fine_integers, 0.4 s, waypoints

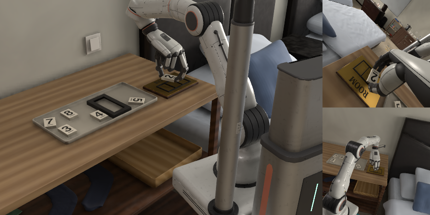R 589 -46 61, -1 1 -100, -84 -54 0, 55, tips 22 28 177, 33 105 178, 9 105 177, -14 61 80, -31 59 72. Base. Camera -770 776 785, 76 -44 -48, -49 -87 1
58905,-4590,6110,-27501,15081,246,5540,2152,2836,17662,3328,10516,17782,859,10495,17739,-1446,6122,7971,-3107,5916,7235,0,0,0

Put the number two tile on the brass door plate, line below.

58635,-6278,5110,-25553,18124,296,4044,2226,3799,17467,3308,10079,17734,855,10034,17641,-1399,6012,8011,-3028,5869,7285,-32,99,1
